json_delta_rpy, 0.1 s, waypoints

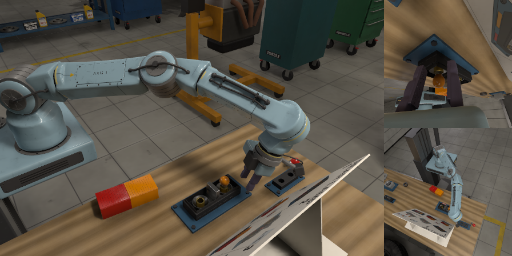R 424 -546 60, -29 15 -94, -45 -89 0, 34. Base. Camera -3 -877 606, 49 66 -58, 80 -60 -1

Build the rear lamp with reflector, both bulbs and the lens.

{"arm": {"position": {"x": 1.1, "y": -0.4, "z": -0.1}, "rotation": {"roll": 0.0, "pitch": 0.1, "yaw": 0.0}}, "base": {"forward": 46.7, "left": 0.1, "turn_left": 0.1}}
